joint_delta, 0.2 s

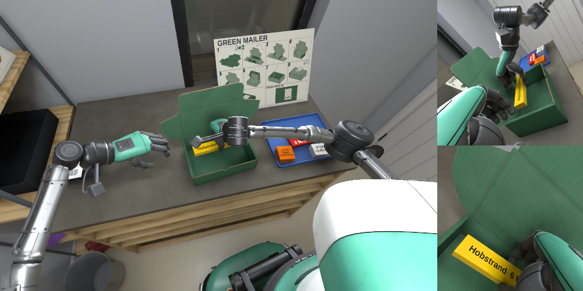R joints 83 18 -72 100 40 -96 74, 535 27 97, 0 0 -100, 100 -6 0, 17, tips 15 25 124, 15 69 125, 6 45 62, -10 43 56, -22 42 51. L joints 91 69 -78 91 139 -67 -68, 515 231 153, 6 -34 -94, -17 92 -34, 43, tips 15 -18 124, 21 -76 125, 4 -76 125, -12 -76 121, -27 -78 110. Torso joints 220. Base. Camera 175 176 679, 51 -21 -84, -38 -93 1

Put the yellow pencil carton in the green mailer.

R466497473489458531517485t501510497i502489497m500500500r500500500l500500500 L500500500500500500500501t500499500m500500500r500499500l500501500 B500500500
